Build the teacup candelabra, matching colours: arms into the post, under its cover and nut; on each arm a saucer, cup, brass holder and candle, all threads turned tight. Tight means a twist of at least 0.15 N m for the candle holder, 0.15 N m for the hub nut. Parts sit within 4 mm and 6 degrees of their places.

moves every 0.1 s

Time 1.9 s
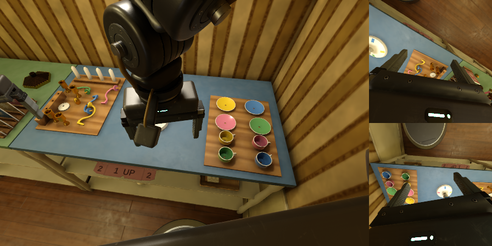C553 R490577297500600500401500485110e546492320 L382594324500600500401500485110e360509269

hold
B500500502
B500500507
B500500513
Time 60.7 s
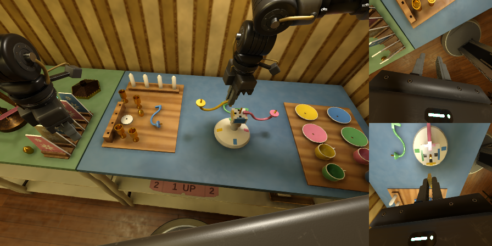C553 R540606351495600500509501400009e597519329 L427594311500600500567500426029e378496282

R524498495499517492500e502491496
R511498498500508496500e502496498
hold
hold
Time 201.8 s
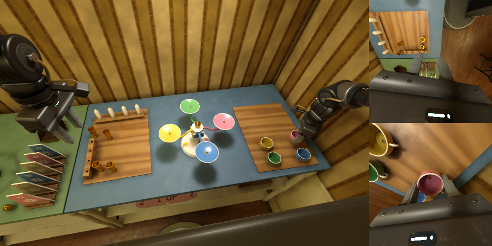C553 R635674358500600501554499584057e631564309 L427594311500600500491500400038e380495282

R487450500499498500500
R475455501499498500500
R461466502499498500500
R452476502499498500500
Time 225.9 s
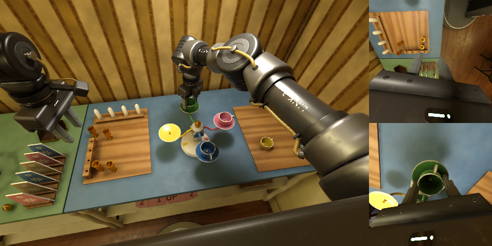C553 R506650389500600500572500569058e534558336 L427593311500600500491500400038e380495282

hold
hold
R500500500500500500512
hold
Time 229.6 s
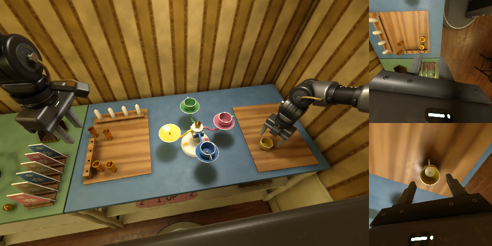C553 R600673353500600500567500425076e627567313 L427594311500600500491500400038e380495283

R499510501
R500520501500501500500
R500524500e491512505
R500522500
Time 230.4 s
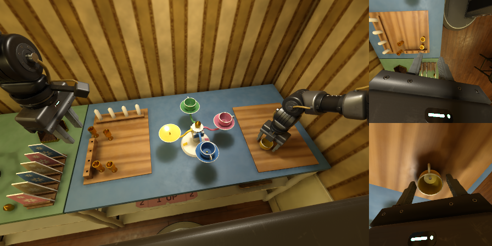C553 R600685353500600500566500425076e623573315 L427594311500600500491500400038e380495282

R500500500500500500460
R500500500500500500460
R499500500500500500460
R499500500500500500460
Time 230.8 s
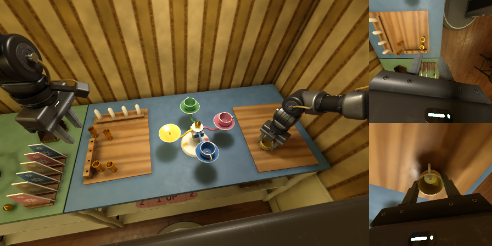C553 R600685353500600500566500425057e623573315 L427594311500600500491500400038e380495282

R500500500500500500490
R500500500500500500490
R500500500500500500490
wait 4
R500484500500499500500
R500467500500497500500
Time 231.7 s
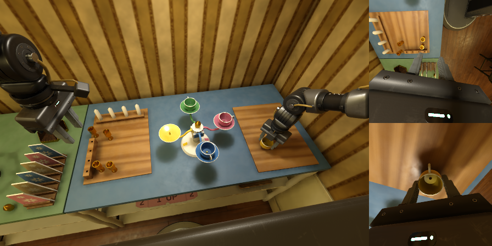C553 R600681353500600500567500426057e623572314 L427594311500600500491500400038e380495282

R500453500500488500500
R500448499500479500500
R500444500500474500500
R499444500499472500500e510466494
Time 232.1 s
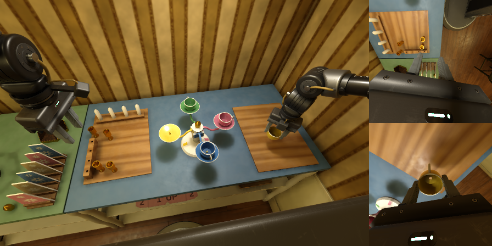C553 R600659354500600501586500449057e630559312 L427594311500600500491500400038e380495283

R494443500499469500500e506466498
R487447500500467499500e500469500
R474453500500464499500
R462462500499462500500
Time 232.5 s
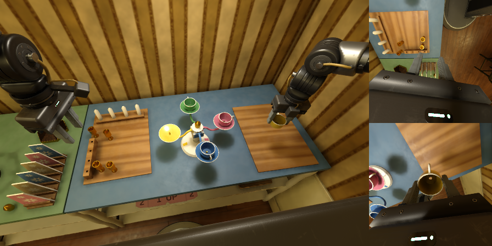C553 R592638354500600501600500497057e630546312 L427594311500600500491500400038e380495283

R451474500499463500500e475479522
R446485500499466500500e468480526
R445494500500470500500e463486527
R444498500500472500500
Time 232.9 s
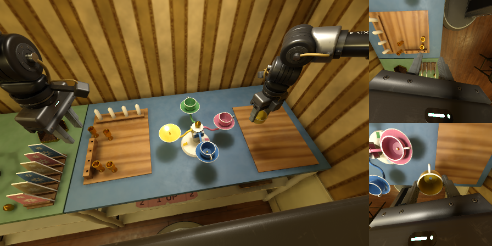C553 R570632354501600500590499544057e618538322 L427594311500600500491500400038e380495282

R444499499500472500500
R443500499500472501500
R442500500500472501500
R443500500500472500500
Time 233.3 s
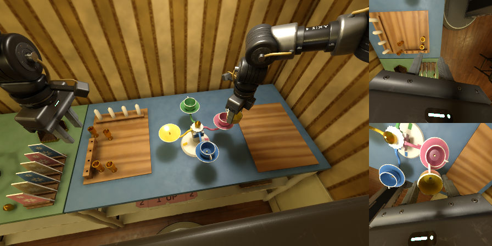C553 R545632354500600500564500577057e599537332 L427594311500600500491500400038e380495282

R444500499500472500500e448496517
R442500499500472500500e447495514
R443499500500472500500e446495510
R443500499500472500500
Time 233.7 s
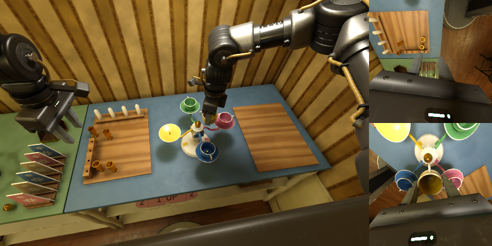C553 R521631354501600500527500596057e576536339 L427594311500600500491500400038e380495282

R444500500500472501500
R444502499500471501500
R444506500500469500500
R448512500501468500500
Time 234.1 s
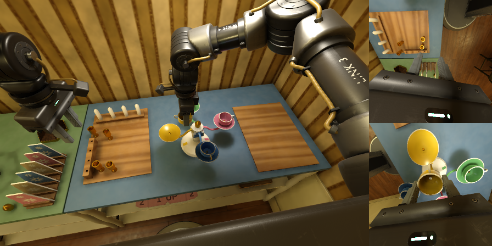C553 R497633354501600500483501599057e553536339 L427593311500600500491500400038e380495282

R466520500501473500500
R486525500500480501500
R498518500500489501500
R502507500
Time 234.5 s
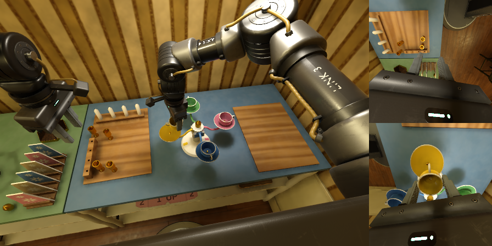C553 R491641354500600500459500591057e542541338 L427593311500600500491500400038e380495282

hold
hold
hold
hold
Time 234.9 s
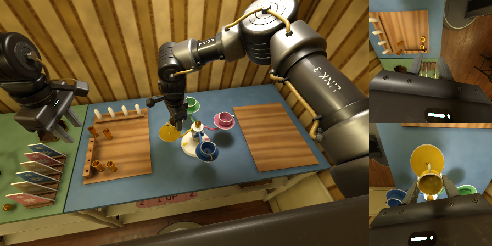C553 R491641354500600500460500591057e542541338 L427593311500600500491500400038e380495282

R491504496
R482509491
R481511490
R486510493
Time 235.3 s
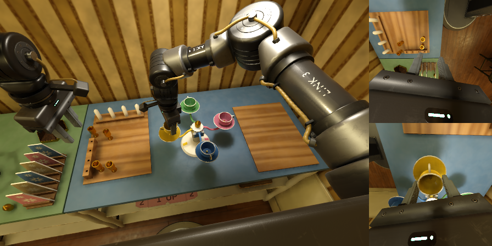C553 R485645351500600500460500592057e537544337 L427593311500600500491500400038e380495282

R493509497
R498508499
R501509500
R501511500
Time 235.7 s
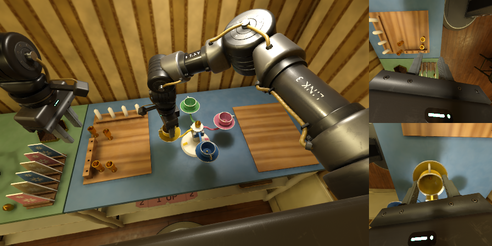C553 R483649350500600500460500592057e534547337 L427593311500600500491500400038e380495282

R500508500
hold
hold
hold
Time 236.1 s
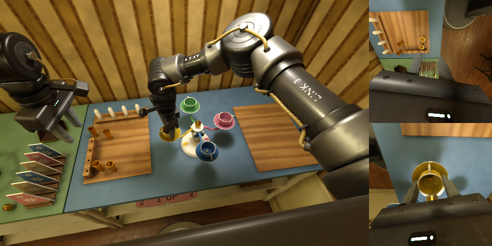C553 R483650351500600500460500591057e534549337 L427593311500600500491500400038e380495282

hold
hold
R501500500
hold
R501501500
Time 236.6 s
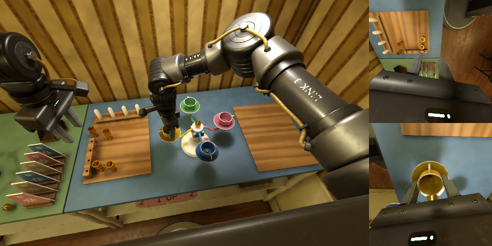C553 R484650351500600500460500592057e534549337 L427593311500600500491500400038e380495282

hold
hold
R501500500500500500513
hold
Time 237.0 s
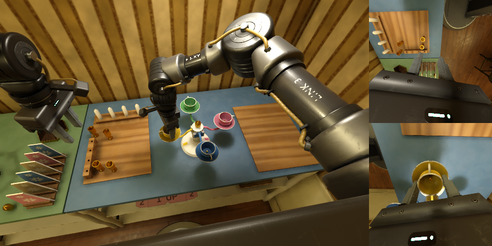C553 R484650351500600500460500592062e534549337 L427593311500600500491500400038e380495282

R500501500
hold
R500497499 L500502500500498500500
R500483499 L498515502500486500500
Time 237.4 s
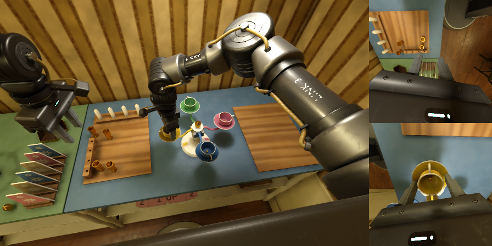C553 R484649350500600500460500592070e534549337 L427594312500600500495500400038e380495282

R502469499 L497529505500472500500e493528519
R511464497 L495539507500462500500e492536523
R521465493 L494545508500457500500
R533471489 L495547508500455500500
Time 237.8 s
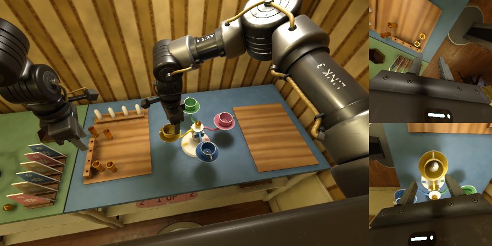C553 R490635348500600501460499592070e542538338 L425612314500600499549499413038e378509291

R542476485499501500500 L496546508501454500510e494546518
R546480484 L496545507501455500500e492546514
R546482483 L495547508501455500500
R545483484 L494547508500454500500
